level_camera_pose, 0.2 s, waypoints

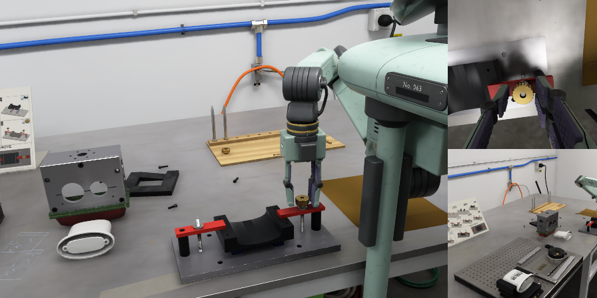R 144 411 784, 0 100 0, 100 0 9, 38. Base. Camera 516, -2 35 94, 100 6 0
R536603446500600500600500509038 B500500500

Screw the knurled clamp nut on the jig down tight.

R536603446500600500587500549038
